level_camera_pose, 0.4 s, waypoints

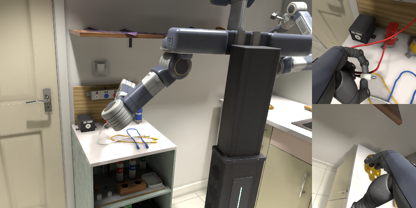R 647 102 1417, 0 100 0, -23 0 97, 96, tips 15 -12 123, 21 106 124, 4 106 125, -13 107 122, -28 104 102. L -176 497 1284, 25 90 36, 95 -15 -28, 0, tips 15 -35 107, 26 -55 108, 6 -45 62, -10 -42 56, -22 -42 51. Base. Camera 640, 2 31 95, 100 -6 0
R662526604500600500477500597096t500500500i500500500m500500500r500500500l500500500 L456624571525590536595485472000t500500500i500500500m500500500r500500500l500500500 B500500500

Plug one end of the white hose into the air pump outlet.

R662525604 L432632572515589543596476516000t504487493i495510495l501501501
